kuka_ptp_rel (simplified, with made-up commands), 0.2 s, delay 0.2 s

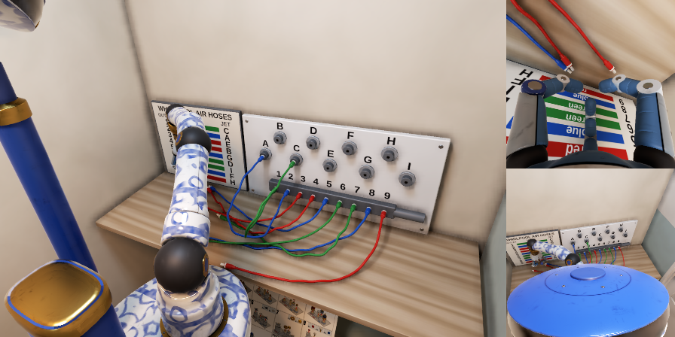R joints -26 63 42 45 -41 74 -32, 573 425 998, 13 7 -99, 6 100 8, 26, tips 0 -21 133, 19 11 132, -18 10 133. Torso joints 581. Base. Camera -284 -413 1655, 73 46 -50, 49 -87 -7

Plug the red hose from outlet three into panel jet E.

PTP_REL {A1 -0.33, A2 0.94, A3 -0.17, A4 -0.10, A5 -0.38, A6 -1.18, A7 -1.61}
GRIP(26.0)
